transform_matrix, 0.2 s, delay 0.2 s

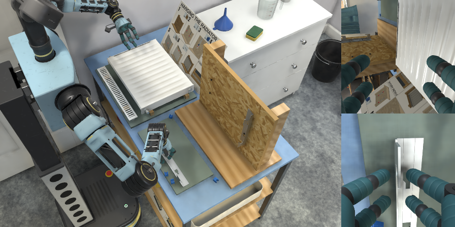R 345 -247 36, 10 0 -99, 99 0 10, 17, tips 18 -16 131, 19 17 131, -19 17 131, -19 -17 131. L 483 305 221, 8 -90 -44, -4 44 -90, 64, tips 19 40 131, 19 -40 131, -19 -40 131, -19 40 131. Base. Camera 3 -956 1415, 28 52 -80, 87 -50 -2
right matrix: -0.004 0.995 0.102 0.345 1.000 0.004 0.000 -0.247 0.000 0.102 -0.995 0.036; gripper: 0.017; thumb: 0.018 -0.016 0.131; index: 0.019 0.017 0.131; middle: -0.019 0.017 0.131; ring: -0.019 -0.017 0.131
left matrix: -0.996 -0.037 0.078 0.483 -0.086 0.437 -0.895 0.305 0.000 -0.899 -0.438 0.221; gripper: 0.064; thumb: 0.019 0.040 0.131; index: 0.019 -0.040 0.131; middle: -0.019 -0.040 0.131; ring: -0.019 0.040 0.131
base: 0.000 0.000 0.000

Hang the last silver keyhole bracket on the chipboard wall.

right matrix: -0.004 0.995 0.105 0.345 1.000 0.004 0.001 -0.246 0.000 0.105 -0.995 0.024; thumb: 0.018 -0.014 0.131; index: 0.019 0.015 0.131; middle: -0.019 0.014 0.131; ring: -0.019 -0.015 0.131
left matrix: -0.996 -0.037 0.078 0.482 -0.086 0.436 -0.896 0.305 -0.001 -0.899 -0.438 0.221
